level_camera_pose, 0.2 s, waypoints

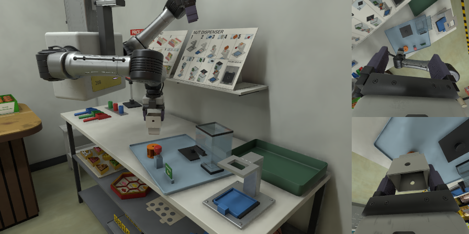R -105 362 1089, 0 100 0, 100 0 -7, 70. L 67 -72 1036, 26 97 -1, -5 0 -100, 94. Base. Camera 545, 0 31 95, 100 1 0
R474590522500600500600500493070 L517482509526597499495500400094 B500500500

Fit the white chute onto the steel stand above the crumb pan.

R480582513500600500599500485061
